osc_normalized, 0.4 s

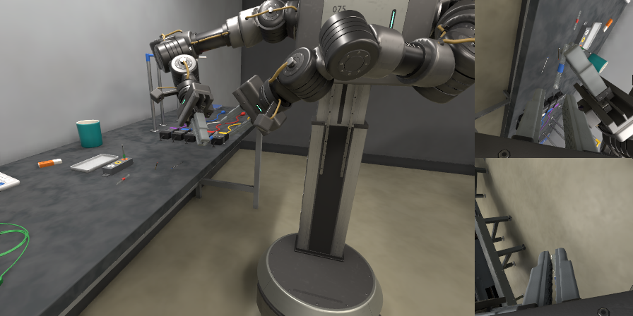R 490 -333 958, 59 49 -64, -31 -60 -74, 6. L 459 -276 988, -29 -78 -56, 10 -61 79, 22. Camera 1012 -88 1128, -89 -27 -35, -30 95 2

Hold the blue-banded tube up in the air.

[0.002, 0.000, 0.003, 0.004, 0.003, 0.004, 1.00, -0.002, -0.029, -0.008, -0.005, 0.013, 0.003, 0.61]
